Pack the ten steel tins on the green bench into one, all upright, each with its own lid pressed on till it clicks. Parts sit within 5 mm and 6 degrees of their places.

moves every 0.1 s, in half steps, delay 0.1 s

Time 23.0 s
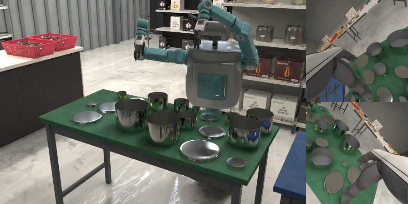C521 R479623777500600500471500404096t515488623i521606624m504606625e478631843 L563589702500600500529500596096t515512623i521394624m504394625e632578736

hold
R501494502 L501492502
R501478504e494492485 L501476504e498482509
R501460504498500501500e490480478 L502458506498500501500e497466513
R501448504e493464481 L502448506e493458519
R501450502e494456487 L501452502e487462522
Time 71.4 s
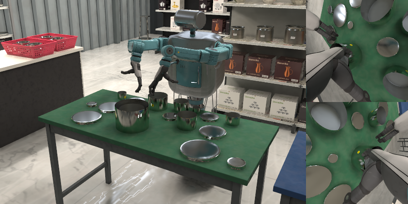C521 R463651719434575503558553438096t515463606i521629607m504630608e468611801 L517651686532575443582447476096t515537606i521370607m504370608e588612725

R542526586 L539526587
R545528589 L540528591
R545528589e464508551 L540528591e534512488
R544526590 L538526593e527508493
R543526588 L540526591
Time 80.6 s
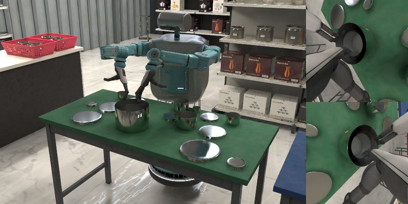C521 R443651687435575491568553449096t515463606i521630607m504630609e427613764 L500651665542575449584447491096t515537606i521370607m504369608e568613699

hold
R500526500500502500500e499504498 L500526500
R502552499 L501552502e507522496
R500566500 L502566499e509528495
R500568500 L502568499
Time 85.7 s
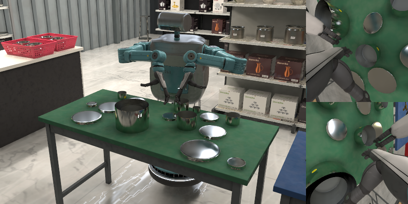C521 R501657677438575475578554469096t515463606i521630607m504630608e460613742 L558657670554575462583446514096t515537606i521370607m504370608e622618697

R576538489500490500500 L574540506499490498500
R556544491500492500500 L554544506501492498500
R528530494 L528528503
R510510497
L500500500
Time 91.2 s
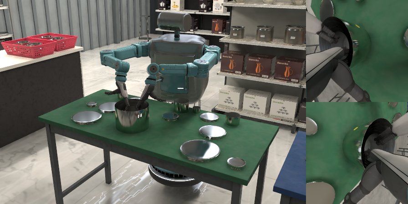C521 R443672687435575491568553450096t515463606i521629607m504630609e427622765 L500672665542575449584447491096t515537606i521371608m504370609e568623699

R505504496500502500500 L496502499500498500500
R505504495498498492500m500496502 L494504500502502508500i500501500m499505502
R505504495497496488500i500501500 L491504498504506513500i500498499
R503496497i499502499m500499500 L496496499m500501501
R501484498m500502499 L498484501i500498499m501496499
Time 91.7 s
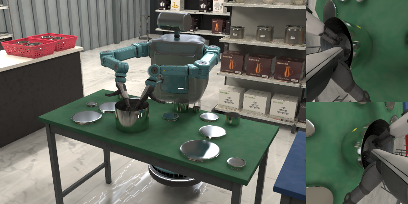C521 R445674686439579489572548450096t515463606i522628608m504625611e427623765 L498673664536578449587452488096t515537606i521372608m503376611e569625699

R500468500m500504498e499478502 L498466501m501494497
R500450500m500504498 L499448502501498498500
R502428501502504508500m500503498 L499428504498496492500
R505418503506506513500 L499418504494494487500
R502424501 L502424501e480448510
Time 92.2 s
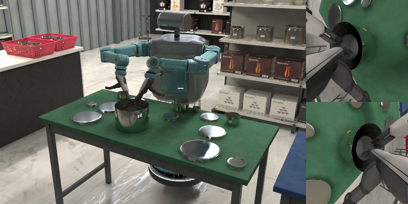C521 R445661686436577490569551449096t515463606i521629607m504630608e427617764 L498660665540576449585449490096t515537606i521370607m504370608e568619699

R499442502501502504500 L502442501499498496500
R498468501 L502470499
hold
hold
hold
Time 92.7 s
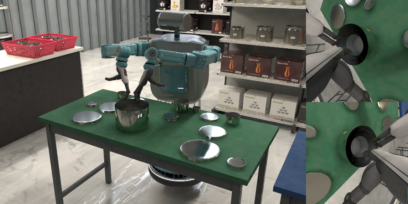C521 R445651686434575492567554449096t515463606i521629607m504630608e429611762 L498650665543574449584446492096t515537606i521370607m504370608e565611701

B498500501
B490503506
B476506514
B462509522
B451511527
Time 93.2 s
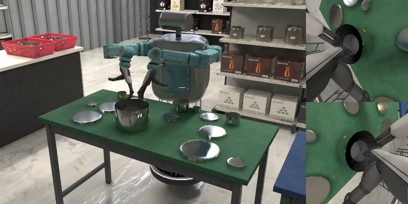C521 R452651688434575490569554451096t515463606i521629607m504630608e433611764 L506651669545574450584446494096t515537606i521370607m504370608e570611705

B445513531
B444513532
B448512530
B456510525
B467507519
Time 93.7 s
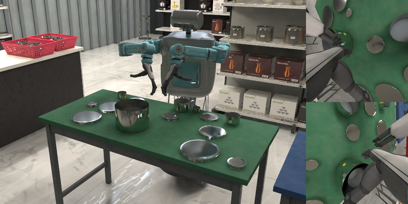C521 R484650704436575483574554459096t515463606i521629607m504630608e455611776 L539650691550574455584446504096t515537606i521370607m504370608e598611733

B482504511
hold
hold
hold
hold
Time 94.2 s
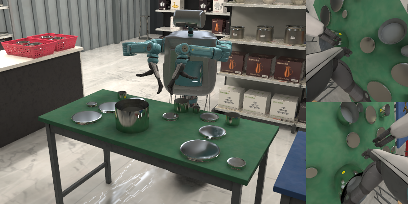C521 R490651707436575481575554461096t515463606i521629607m504630608e462611780 L546651696551574457584446506096t515537606i521370607m504370608e606611742

hold
hold
hold
R520512519504500499500 L518512520504500499500
R540524541510500497500 L535524542508500500500
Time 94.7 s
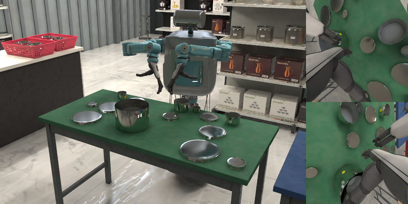C521 R491651708436575481575554461096t515463606i521629607m504630608e462611780 L546651696551574457584446506096t515537606i521370607m504370608e606611742

R552532554512498497500 L548532553513500501500
R557534557513498494500 L551536558515500500500
R558536561513500494500 L553538562516500498500
R560536560513500496500 L553538562516500498500
R560538560513500496500 L552538560516500500500
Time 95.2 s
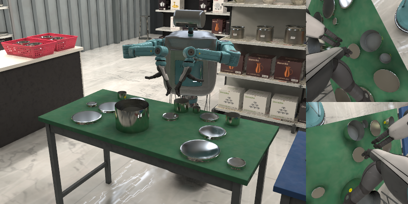C521 R505660723439579489577555467096t515463606i521629607m504630608e462615780 L559660712551579465584445499096t515537606i521370607m504370608e621618740

R558538559515500494500e514512490 L551538558515500500500e557522503
R552534552513500494500 L546532554512500499500
R541526543510500497500 L537526544512500499500
R523516525506498498500 L522516525
hold
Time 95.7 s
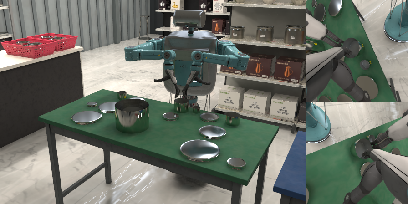C521 R519668736442581497579555473096t515463606i521629607m504630608e465619777 L571668726551582474583445493096t515537606i521370607m504370608e635624740

R500500500 L500500500
hold
L500500500
hold
R500510500 L500510500
R500526500500502500500 L500526500
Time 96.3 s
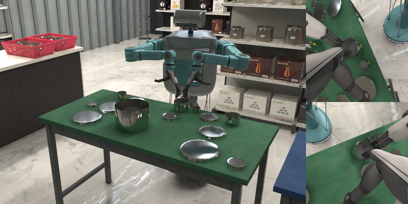C521 R519669737442582497579555474096t515463606i521629607m504630608e466619777 L572669726552582475583445493096t515537606i521370607m504370608e636624740

R500542500 L500544500
R500554500 L500556500
R496548501 L504546499
R492524502 L510524499
R488504503 L512506499
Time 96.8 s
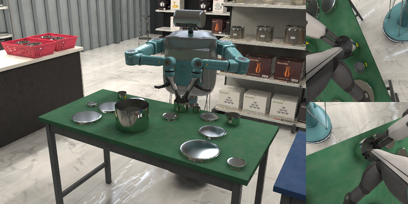C521 R518680737442582498579555473096t515463606i521629607m504630608e465625777 L572680726552582475583445493096t515537606i521370607m504370608e637630741

R487500504 L512500499
R486486494 L509486489
R486460479 L502460477
R482436464m500497502 L493436460499498498500
R478422450i500497502m500496503 L486420448i500503502m500504502
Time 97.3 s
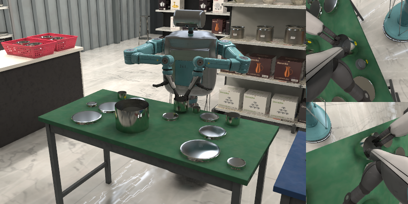C521 R516674734443582497580555474096t515463606i521632606m504633606e464623778 L573674723551582475584446492096t515537606i521368605m504367606e638629741

R475414439i500496502m500495503 L483414438
R475412434m500494503e525448485 L484412434i500504503m499505503
R474412435m500494504 L484412434i500505503m499506503e451440497
R474412435i500496503m500494504 L482412434
R475418440i500496503m500493504 L485418438m500507504
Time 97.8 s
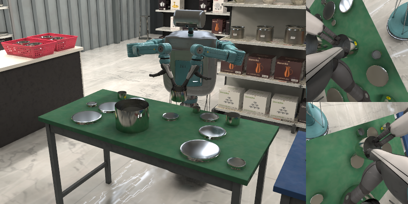C521 R510652718443582497580554474096t515463606i521631605m504633607e469612775 L568652707551582475584446493096t515537606i521369606m504367607e628616739

R477428446 L486428444i501505503
R481448462i500495503 L493448458
R487474483m499492504 L500474479i501505504m499507504
Ri500495504
hold
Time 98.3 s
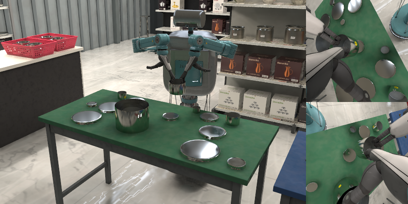C521 R507639709444582497580554474096t515463606i521630606m504632607e479604771 L564639697551582475584446492096t515537606i521370606m504368607e615606741

hold
Rm500492504 Lm499507504
B503499499
Lm499508504 B511494494
Ri501495503m500491504 B522487488
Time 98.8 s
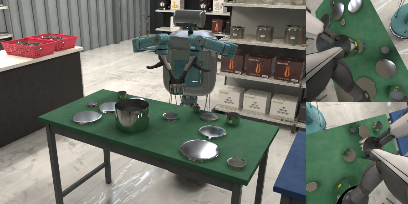C521 R507639708443582497580554474096t515463606i521630607m504631608e479604771 L563639697551582474584446492096t515537606i521370607m504369608e615606741

Li500505503 B533480482
B542475477
B549472474
B552470472
Rm499492504 B552469472
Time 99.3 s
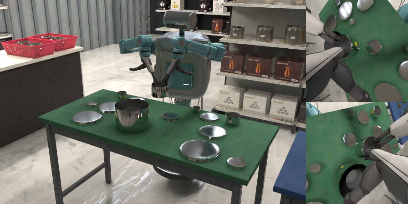C521 R479639696443582501578554467096t515463606i521630607m504631608e458604762 L534639680548582470583446485096t515537606i521370607m504369608e592606722

Li501505504m499509504 B549470474
Rm499491504 B543474477
Lm500509503 B535479481
Ri500495503 B525486486
B513493492
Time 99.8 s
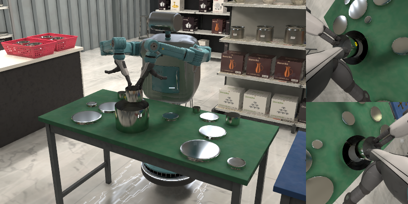C521 R446639684444583506575554461096t515463606i521630607m504631608e430604752 L499639663546582466581446478096t515537606i521370607m504370608e560606699

Ri500496503 Li501505503
Lm499508504
hold
hold
hold
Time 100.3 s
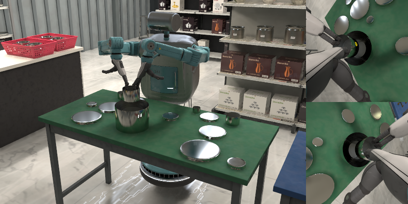C521 R444639684444582507574554460096t515463606i521630607m504630608e426604751 L497639663545582466581446477096t515537606i521370607m504370608e555606697

hold
hold
R500500500500500500500 L500500500500500500500
R500506500i500496502 L500506500
R495524504501502504500 L508526498i501504502m499507504
R491548505m499495503 L515548494498498494500m499505503
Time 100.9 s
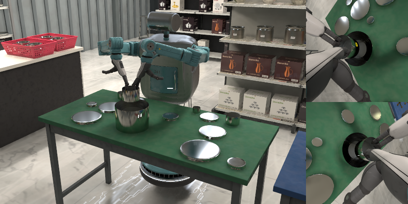C521 R444639684445583506575553460096t515463606i521628609m504628609e426604751 L496639663544583466582447477096t515537606i521372609m504372609e555606697

R492574502503502503500i500499501 L515572494i500502501m499505503
R493590504m500494503 L512588497m499505503
R495596504m500493503 L510596497
R494594502i501497502e491542505 L508596498i501503502m499506503
R494586502 L506588498
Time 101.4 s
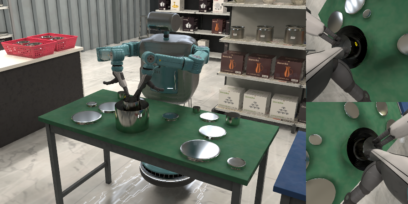C521 R444658684444582507574554460096t515463606i521630607m504631608e423614751 L497658663546582466581446477096t515537606i521371607m504370609e559617694

R496570501 L506572498
R494542502 L506542498
R494516502 Li501502502
Lm500506502
hold
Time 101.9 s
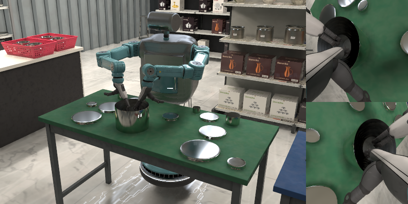C521 R444672684444582507574554460096t515463606i521629607m504630608e423621752 L497672663546582466581446477096t515537606i521371607m504370609e560624695

Ri500498501
hold
R494506502 L505506496i501503501
R494512502i500499501 L505512496
R498512501m500494502 L501512498m499505502
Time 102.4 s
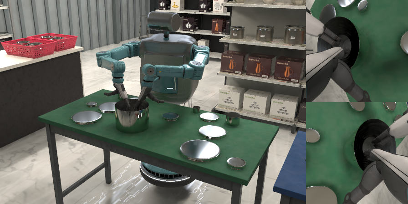C521 R445672684444582507574554460096t515463606i521629607m504630608e423621752 L497672663546582466581446477096t515537606i521371607m504370608e560625695

R501506498 L496506501i500502501
R503504497497500497500 L492502502501500504500i500501501e502496499
R505506496495498489500i501500500m500496502 L492504502505502511500
R505500496495498489500i500501499m500499501 L496500499505502511500i500499500m500501501
R503492497m500502500 L498494501i500498499m500498500
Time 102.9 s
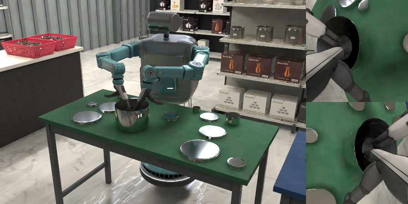C521 R445675684446584505576551460096t515463606i521628608m504625610e422623752 L496674663543584467583449476096t515537606i522372608m503374610e560625694

R500478500499500498500m500505498 L498478501501500502500m501496499
R500462500 L498462501m501496498
R502436501504502505500 L499436502496498495500
R504414501506502513500 L499412502494498487500
R502408501506502513500m500501500e525440485 L499410502494498487500
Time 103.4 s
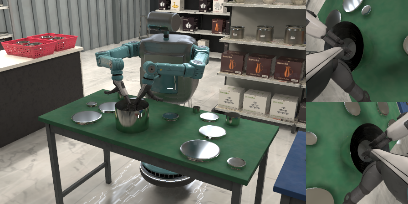C521 R446667683448585505577550459096t515463606i521629607m504629608e423619752 L495666663542585467583450476096t515537606i522370607m504370608e560622694

R501422502e517448493 L501422502
R498450501501500502500 L502450499
hold
hold
L500500500
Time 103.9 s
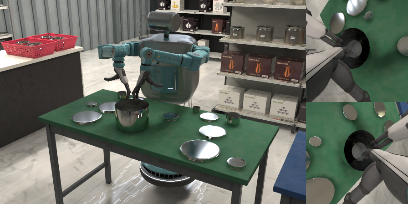C521 R446650684443582507573555460096t515463606i521629607m504630608e426609750 L496650664546582465580445478096t515537606i522370607m504370608e556612696

L500500500
R500522500 L500522500
R499554498 L499554498
R499576496 L499576498502500499500
R499582496 L499582498
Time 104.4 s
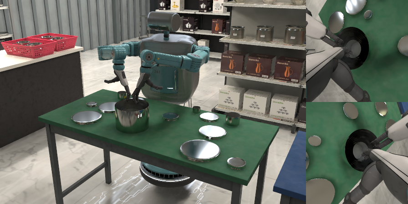C521 R446655684443582508573555460096t515463606i521629607m504630608e426612750 L496655664547581465580445478096t515537606i522370607m504370608e557615695

R499576498 L499576498e506532498
R498566501 L499566498
R496542501 L502542499
R493518504 L506518498
R491502505 L510502497
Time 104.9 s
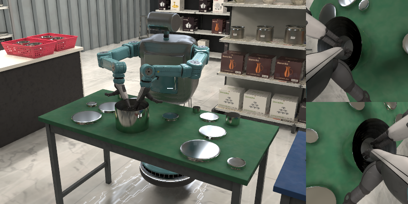C521 R445673683443582508573555460096t515463606i521629607m504630608e425622750 L496673663547582466580445478096t515537606i522370607m504370608e558623695

R491500505 L512500497
R492496502 L507496496
R496490501 L505490496
R496490501m500498501 L504490499
Rm500497501 Lm500503502
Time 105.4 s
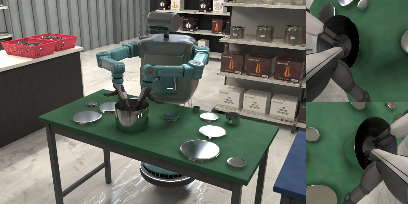C521 R444673684443582507574555460096t515463606i521631606m504632607e423621751 L497672662546582466580445477096t515537606i522369606m504368607e560623694

Li499502502
Ri500498502 Lm499503502
Rm500496502 Li499503502m499504502
hold
Li500503502m500504502
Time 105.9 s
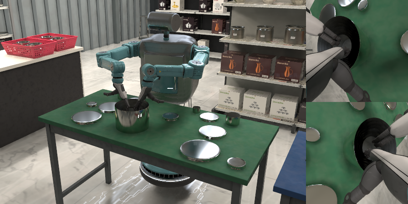C521 R444672684443582507574555460096t515463606i521631606m504632607e423621751 L497672663546582466581445477096t515537606i521369606m504368607e560623694

R498502501i500497502 L504502499i500503502
R499508502m500495502 L504508501m500504502
R502508501 L502508501
R506504500i500497502 L497504503m501504502
R508502498499500496500m500496503 L492502502501500504500i501503502
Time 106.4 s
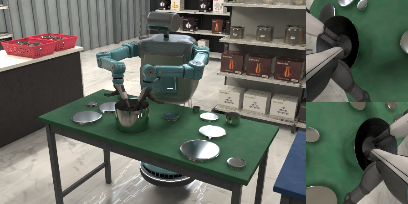C521 R445673684443582507574555460096t515463606i521630607m504630608e423622751 L497673663546582466581445477096t515537606i521370607m504369608e560624694

R507504496495500489500 L490504503504502513500m501503502
R505502495494498487500i500501500m500499501e488500510 L492502502506502513500i500499500m500501501
R503494497i500502499m500502499 L498494501i500498499m500498499
R500478500m500503498 L499478498501500502500
R500464500 L500464500i500499499m500498499
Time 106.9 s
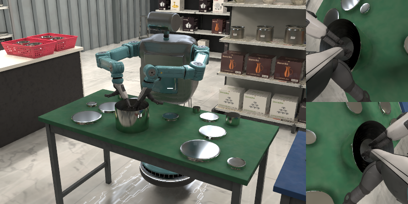C521 R446673683449586504577549460096t515463606i521629608m504628609e422622752 L496673663540586468584451475096t515537606i521371608m504372609e561625694

R502442501502502506500 L500440500498498494500
R504418501506504513500 L499418502494498487500
R502410501506502513500 L497412503494498487500
R501422502 L501422502
R498450501 L502448499
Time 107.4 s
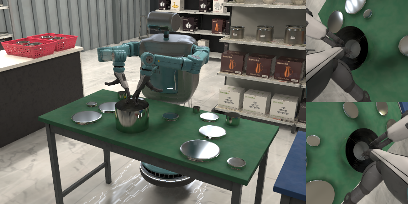C521 R446654684443582507573555460096t515463606i521630607m504630608e425613750 L496654664546582466581445478096t515537606i521370607m504370609e557616695

R498478499
hold
L500500500
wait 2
B499501501
B497506509
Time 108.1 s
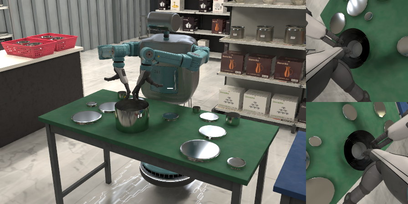C521 R446650684443582507573555460096t515463606i521630607m504630608e426610750 L496650664546582466581445478096t515537606i521370607m504370609e556612695

B494515522
B491525536
B487533548
R504500501 B483540559
B481545566
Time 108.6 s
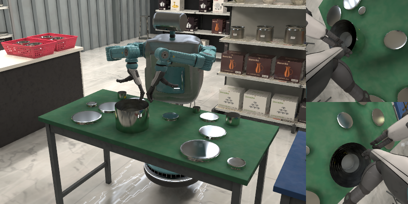C521 R470650675442582502577555468096t515463606i521630607m504630608e444610739 L522650661550582471582445486096t515537606i521370607m504370609e578612699

B480547571
B479548572
B479547570
B481544565
B484538557
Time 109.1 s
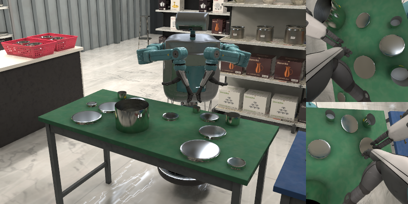C521 R536650667444582487583555489096t515463606i521630607m504630608e493610721 L590650666555582485583445508096t515537606i521370607m504370609e634612717

B487531547
B491523534
B495513520
hold
hold
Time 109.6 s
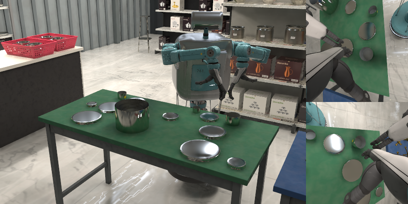C521 R576650670446581477583556502096t515463606i521630607m504630608e525610717 L629650678557582494581446522096t515537606i521370607m504370609e665612736

hold
hold
hold
hold
hold
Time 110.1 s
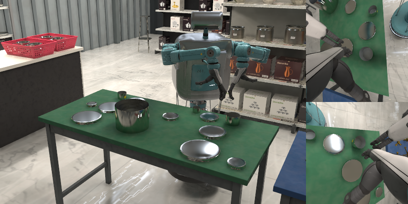C521 R575650670447582477583555502096t515463606i521630607m504630608e524610717 L628650678557582494581445522096t515537606i521370607m504370609e664612736

R517528508501500498500 L517528508499500502500
R534556518501500496500 L534556518499502504500
R546574523500498494500 L546576523500502506500
R546576525500498494500 L546578525500502506500
R542572524500498494500 L542574524500500506500
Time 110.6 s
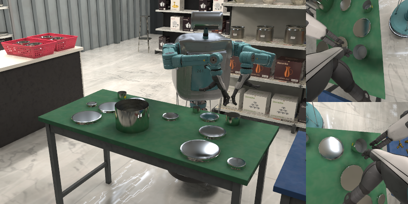C521 R581660673449583478585553503096t515463606i521630607m504630608e526615716 L634660681555583493582447521096t515537606i521370607m504370609e673619738

R534562519500500494500 L534560518500500506500
R522536513501500496500 L521534509
R507512504 L507512504
hold
hold
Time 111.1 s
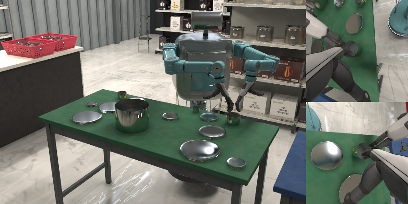C521 R589672677453585478587549504096t515463606i521630607m504630608e528623717 L641672684552585492584451521096t515537606i521370607m504370609e683627743

hold
hold
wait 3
R502518499 L498518499
R504536501 L494536500
R504550501e502518501 L496550499
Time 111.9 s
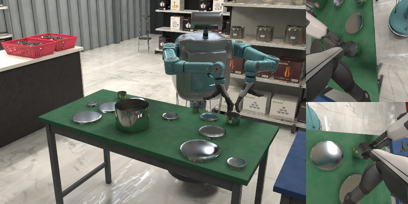C521 R589675677453585478587549504096t515463606i521630607m504630608e528623717 L641675684552585493584451521096t515537606i521370607m504370609e683628743

R501552502 L500552500498502501500
R496534501 L504534501
R491512498 L509512502e507498504
R489500497 L513500501
R489496497 L513496501
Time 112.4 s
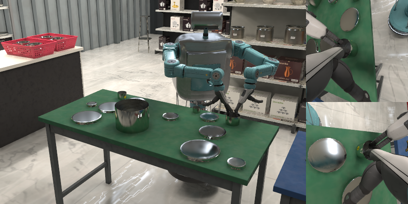C521 R588683677453585478587549504096t515463606i521630607m504631608e528627717 L642683684551585492585451521096t515537606i521370607m504369608e683632744

R492478494i500499500 L509478495
R494452487 L507452488i500502501m499502501
R496430478m500497502 L505428480i500503502m499503501
R496416472i500497502m499496503 L505416474m499504502
R497410468m499495503 L505410472i500504503
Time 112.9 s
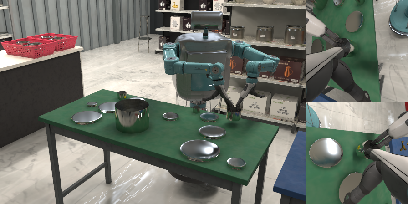C521 R587672674453586478587549504096t515463606i521632605m504633606e528623717 L642672681551586491585452520096t515537606i521368605m504367607e683628743

R497408466i500496503 L506410469m499504502
R497410468m500494503 L506410469m500505502
R495412468i500496503 L506412469i501505503m500505503
R496420470i500496503m499494504 L505420472m500505503
R495436474i500496503m499494504 L506434478i501505504m500505503
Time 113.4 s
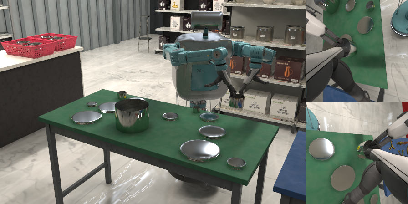C521 R588649665454586478587548504096t515463606i521631606m504632607e537611717 L643649673551586491585452520096t515537606i521369606m504368607e674615738

R494462485i500495503m499493504 L507462488m499505503
R494486493 L505486496
L506498500501498498500m499506503
R493500498i501496503m500493503
Li501505504
